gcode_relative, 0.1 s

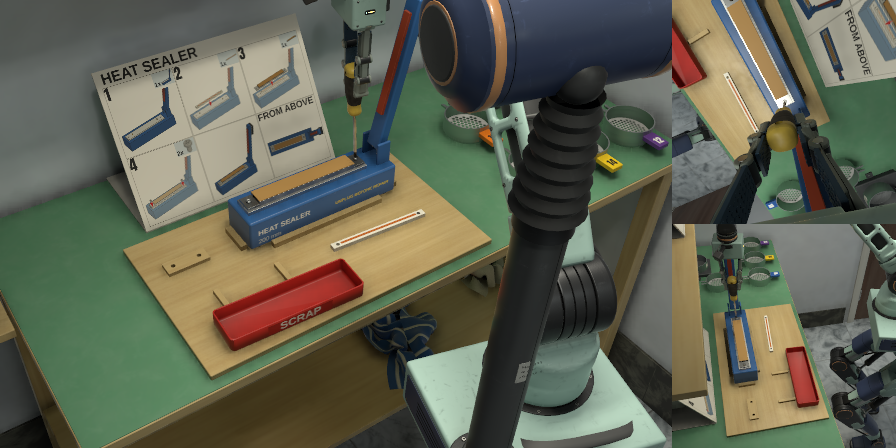R 622 54 1019, 0 -1 -100, 100 6 0, 31. Camera -561 508 1806, 70 -25 -66, -32 -95 2

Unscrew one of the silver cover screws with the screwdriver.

G91 G1 X-0.5 Y-0.4 Z0.5 A0.1 B-0.1 C10.2 S0.3
